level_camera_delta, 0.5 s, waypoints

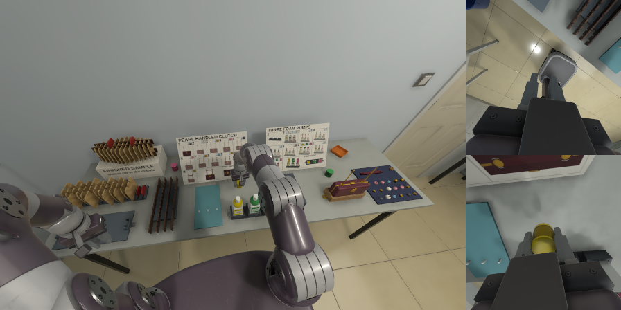R 38 838 564, 0 100 1, 97 0 24, 39. L -438 615 184, 1 100 0, 85 0 53, 22. Base. Camera 915, 0 73 69, 100 0 0

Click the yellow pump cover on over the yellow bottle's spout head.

R493381414499500500497 L500500500500500500500 B500500500
